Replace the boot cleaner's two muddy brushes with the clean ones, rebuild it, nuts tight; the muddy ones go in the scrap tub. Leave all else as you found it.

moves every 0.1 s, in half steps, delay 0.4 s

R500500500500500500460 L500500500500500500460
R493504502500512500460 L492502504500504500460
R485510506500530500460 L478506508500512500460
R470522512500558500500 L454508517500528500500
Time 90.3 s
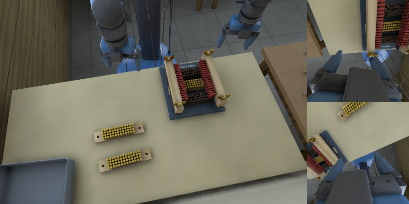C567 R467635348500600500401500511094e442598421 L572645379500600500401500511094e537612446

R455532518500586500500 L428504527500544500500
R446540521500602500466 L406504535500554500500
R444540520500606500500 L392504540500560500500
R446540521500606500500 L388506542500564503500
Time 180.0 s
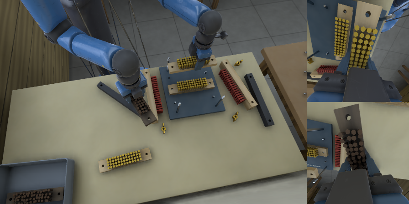C567 R472660327500600501412501453046e411617375 L539671373500600500481500598047e495616439

R398514422498560503500
R398514422498562503500
R399514421499562502500
R398512422499562502500
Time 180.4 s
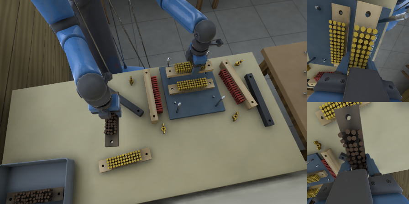C567 R451663310501600501400501498046e415617381 L538677373500600500484500599047e494617440

R398512422499562502500
R398512422499562502500
R398512422500562503500
R398512422500562503500
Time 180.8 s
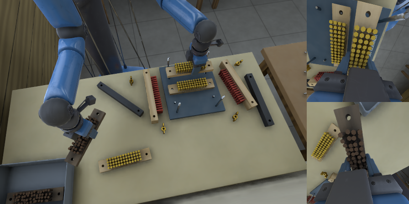C567 R429666293501600501410501544046e423618374 L539677373500600500484500599047e495617440

R398512422499562502500
R401512425499560502500
R408512430499556502500
R425510443499544502500
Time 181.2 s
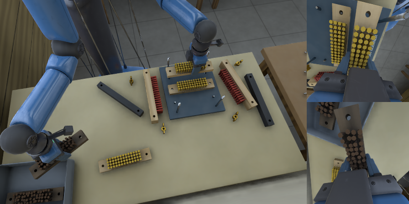C567 R407669277500600501440500580046e422618357 L539677373500600500484500599047e495617440

R448508462499530502500
R470506479499518502500
L502500501
hold
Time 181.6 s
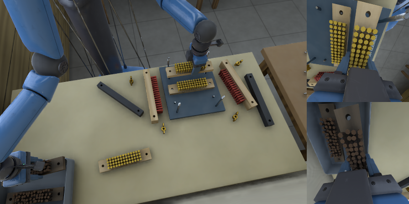C567 R386672261501600501479499598046e414613338 L538677373500600500484500599047e495617440

R500498500
hold
R500508500 L499504502
R500522500 L499514502
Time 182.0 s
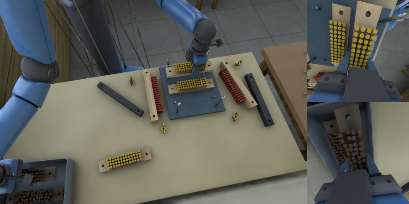C567 R381673257500600500490500599046e410610331 L539677373500600500484500599047e495617440

R500542500 L499528502
R500566500 L500540500
R500568500 L500540500
R500552500 L500530500
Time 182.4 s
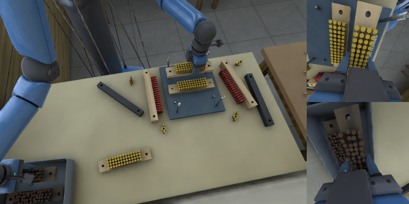C567 R381675257500600500490500599046e410610331 L539678373500600500484500599047e495617440

R500534500 L500520500
R499522502 L500514500
R499512502 L500508500
L499504502
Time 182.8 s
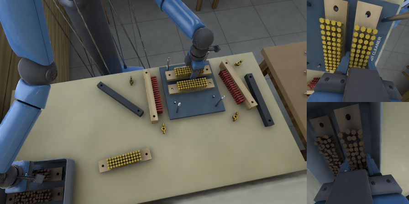C567 R381688257500600501490499599046e409609329 L539687373500600500484500599047e495616439

hold
hold
hold
R500500500500500500510 L502500501500500500510
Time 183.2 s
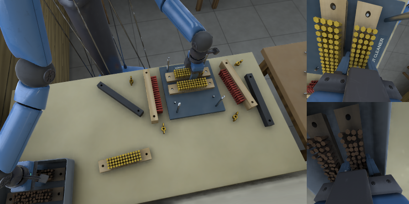C567 R381693257500600500490500599046e409608327 L539690373500600500484500599047e496616438

R500500500500500500509 L502500501500500500509
hold
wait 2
L498500499
R500488500 L498494499
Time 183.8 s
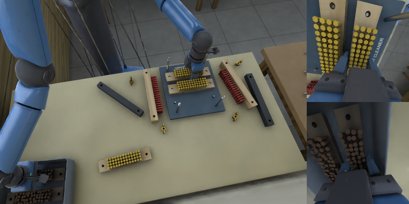C567 R381693257500600500490500599047e409608327 L539690373500600500484500599057e495616439

R500472500 L500484500
R500450500 L502468501
R500426500 L500452503
R506424502 L499450502
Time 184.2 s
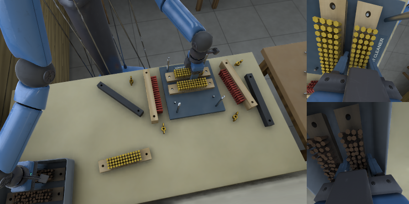C567 R381693257500600500490500599055e409608327 L538690373500600500484500599056e495616438

R515440504 L499462502
R537462508500498500500 L500478500
R569484513500496500500
R598498518500496500500
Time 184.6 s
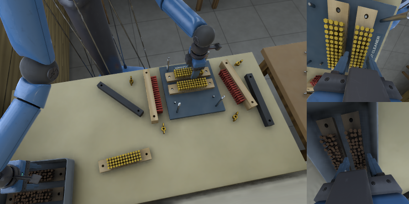C567 R381680257500600500490500599055e410610330 L539682373500600500484500599056e495616439

R618500521501494498500
R628502525501492498500
R628504525500494500500
R625510525500494500500
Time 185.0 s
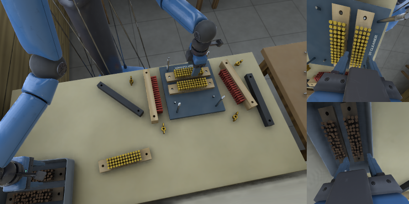C567 R389673259500600500488500599055e414612335 L538677373500600500484500599056e495617440

R625514525501494498500
R627516523500494497500
R627518523500494497500
R624518524501494498500
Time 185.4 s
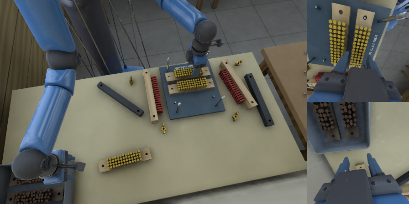C567 R420674265499600500483500599055e422615344 L539678373500600500484500599056e495617440

R619516520500494500500
R599514517498494499500
R567512512500496497500
R536508506
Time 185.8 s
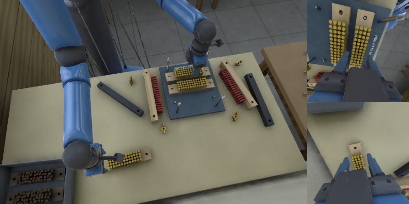C567 R448678270500600500478500598055e428616347 L539678373500600500484500599056e495617440

R514502501
hold
hold
hold
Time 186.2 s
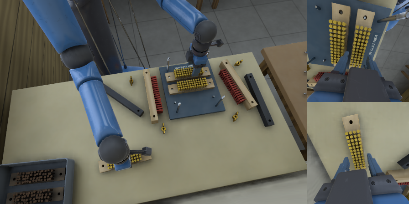C567 R467681274499600500475500597055e433616346 L539678373500600500484500599056e495617440

R496510499500500500507
R493524499
R496544499
R498556499
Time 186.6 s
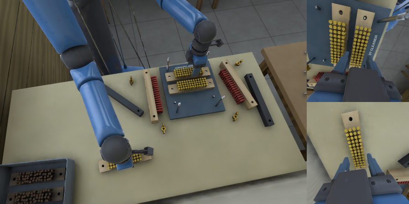C567 R468681274500600500475500597055e433615346 L539678373500600500484500599056e495617440

R500548500
R499532502
R499514502
R500502500
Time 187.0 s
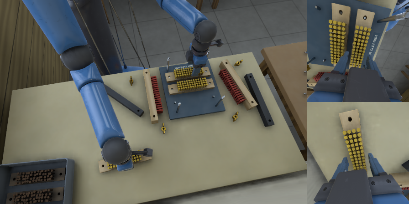C567 R467686274500600500475500597063e433615345 L539678373500600500484500599056e495617440

R500498500
hold
R500500500500500500475
hold
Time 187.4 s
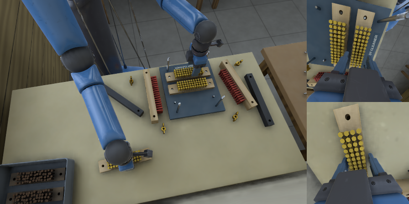C567 R467694274500600500475500597062e434615344 L539678373500600500484500599056e495617440

hold
hold
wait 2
R500496500 L500496500
R500486500 L500480500
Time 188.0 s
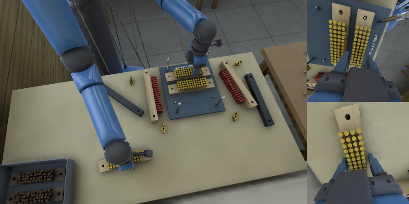C567 R467694274500600500475500597062e434615343 L539678373500600500484500599056e495617440

R500472500 L500464500
R499454502 L499458502
R499438502 L499460502
R499446502 L500476500
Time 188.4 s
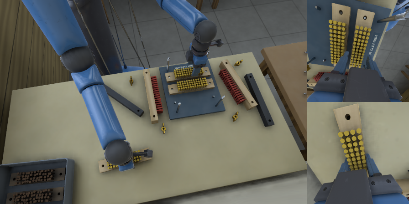C567 R467694274500600500475500597046e434615343 L539677373500600500484500599056e495617440

R500466500 L500492500
R500484500
R501494498 L500500500
hold
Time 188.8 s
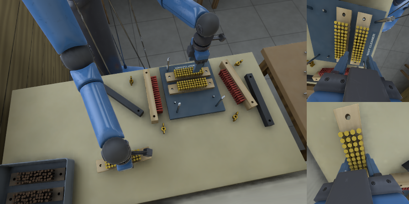C567 R467685274500600500475500597046e433615346 L538669373500600500484500599056e495617440

hold
hold
B501505494
B503513484
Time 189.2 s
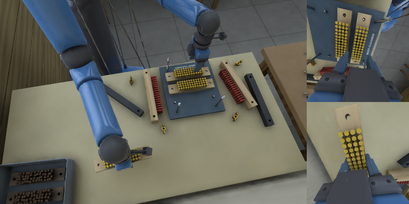C567 R467680274500600500475500597046e433616346 L539668373500600500484500599056e495616439

B505522473
B506530463
B508538453
B511544444
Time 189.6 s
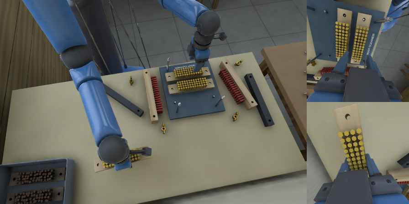C567 R466680274500600500476500597046e433615346 L539668372500600500485500599056e495616439

B513550437
B514554432
B515557427
B516559424
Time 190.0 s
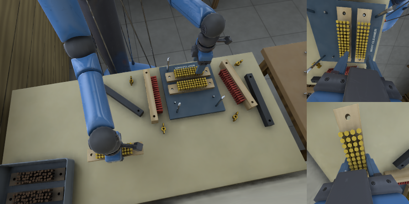C567 R458680281500600500489500599046e434615356 L543668370500600500497500600056e507616442

B516560423
B516559425
B515557427
B514554431
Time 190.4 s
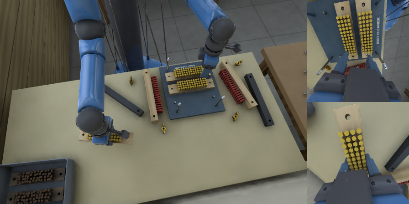C567 R449680294500600500507500600046e440615373 L548668365500600500516500599056e529616442

B513549436
B511544443
B509537452
B507530461
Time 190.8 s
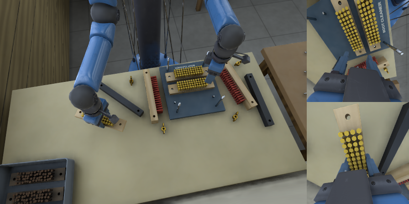C567 R440680314500600500533500594046e450615391 L555668357500600500541500591056e553616437

B505523471
B502514482
B500505493
hold
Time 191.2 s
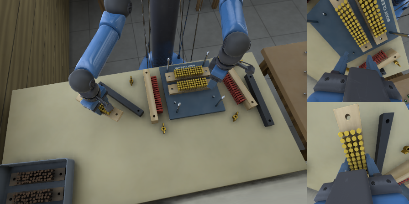C567 R437680327500600500548500588046e461616402 L557668350500600500556500583056e570616429

hold
hold
hold
hold
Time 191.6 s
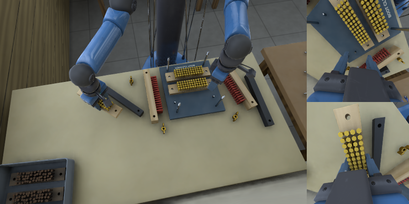C567 R437680331500600500552500585046e465616406 L558668349500600500560500580056e575616426

R517488501500498500500 L522500505 B500500500
R533480503500494500500 L545500507
R563472507500488500500 L576498514
R592464509500482500500 L606498517
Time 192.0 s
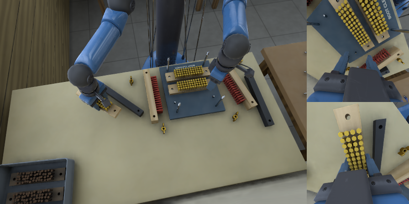C567 R436680331500600500552500585046e464615406 L557668349500600500560500580056e575616426

R609460510500480500500 L621500521
R618458511500478500500 L619500520
R619456510501478498500 L592500516
R618458509501478498500 L557500509
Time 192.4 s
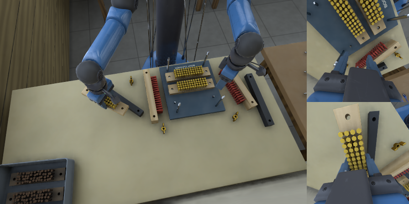C567 R446676332500600500546500589046e467616408 L570668351500600500560500580056e577617429

R616458507501478498500 L524498501
R618460509501476498500 L506498499
R619472510501476498500
R622488510501478498500
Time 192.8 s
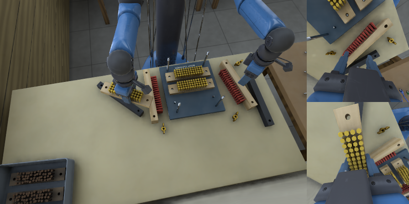C567 R472666334499600500531500595046e472617413 L592668355499600500559501580056e580618433

R622510510498478499500
R621530508498478499500
R618544509501478498500
R613548508501478498500
